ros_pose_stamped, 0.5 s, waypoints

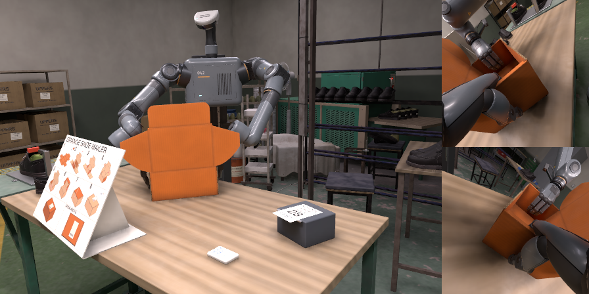R 533 -324 814, 1 0 -100, 0 100 0, 5, tips 17 36 123, 24 57 124, 6 58 123, -14 58 121. L 535 -79 819, 0 0 -100, 4 100 0, 5, tips 17 -36 123, 25 -58 124, 6 -58 124, -14 -57 120. Base. Camera 1892 -252 1239, -97 15 -21, 16 99 -4
right_pose: {position: {x: 0.5332, y: -0.3239, z: 0.8143}, orientation: {x: 0.001, y: 1.000, z: 0.002, w: 0.003}}
right_gripper: {position: 0.0052}
right_thumb: {thumb_x: 0.0169, thumb_y: 0.0358, thumb_z: 0.1230}
right_index: {index_x: 0.0244, index_y: 0.0572, index_z: 0.1240}
right_middle: {middle_x: 0.0056, middle_y: 0.0577, middle_z: 0.1233}
right_ring: {ring_x: -0.0136, ring_y: 0.0579, ring_z: 0.1206}
left_pose: {position: {x: 0.5353, y: -0.0789, z: 0.8190}, orientation: {x: 0.020, y: 1.000, z: 0.002, w: 0.001}}
left_gripper: {position: 0.0053}
left_thumb: {thumb_x: 0.0169, thumb_y: -0.0362, thumb_z: 0.1232}
left_index: {index_x: 0.0245, index_y: -0.0581, index_z: 0.1240}
left_middle: {middle_x: 0.0056, middle_y: -0.0580, middle_z: 0.1242}
left_ring: {ring_x: -0.0135, ring_y: -0.0575, ring_z: 0.1204}
base: {forward: 0.0000, left: 0.0000, turn_left: 0.000}

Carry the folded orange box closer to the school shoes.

right_pose: {position: {x: 0.5353, y: -0.3249, z: 0.8518}, orientation: {x: 0.003, y: 1.000, z: 0.004, w: 0.001}}
right_gripper: {position: 0.0217}
right_thumb: {thumb_x: 0.0167, thumb_y: 0.0261, thumb_z: 0.1232}
right_index: {index_x: 0.0257, index_y: 0.0677, index_z: 0.1243}
right_middle: {middle_x: 0.0056, middle_y: 0.0681, middle_z: 0.1237}
right_ring: {ring_x: -0.0143, ring_y: 0.0672, ring_z: 0.1207}
left_pose: {position: {x: 0.5356, y: -0.0742, z: 0.8620}, orientation: {x: 0.021, y: 1.000, z: 0.001, w: 0.002}}
left_gripper: {position: 0.0219}
left_thumb: {thumb_x: 0.0168, thumb_y: -0.0262, thumb_z: 0.1232}
left_index: {index_x: 0.0252, index_y: -0.0686, index_z: 0.1244}
left_middle: {middle_x: 0.0056, middle_y: -0.0677, middle_z: 0.1244}
left_ring: {ring_x: -0.0147, ring_y: -0.0671, ring_z: 0.1205}
base: {forward: 0.0001, left: 0.0000, turn_left: 0.000}
